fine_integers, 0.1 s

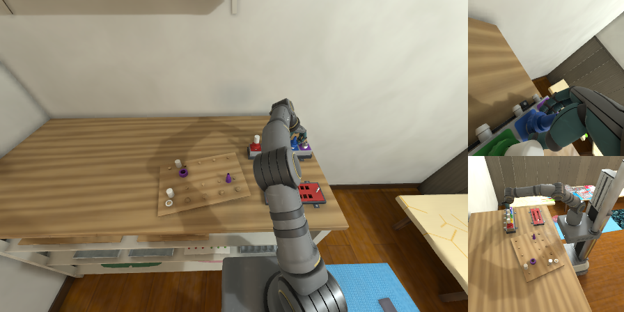R 597 -126 71, 0 1 -100, 26 -97 -1, 34, tips 13 15 105, 20 63 105, 4 61 105. Base. Camera 21 157 583, 70 -2 -72, -3 -100 0
59747,-12648,7080,-31073,-4144,61,3404,1262,1518,10474,2013,6256,10524,445,6108,10503,0,0,0

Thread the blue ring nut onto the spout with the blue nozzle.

59540,-12488,6855,-28232,-13676,95,3748,1273,1360,10469,2011,6318,10424,445,6348,10494,12,-9,1
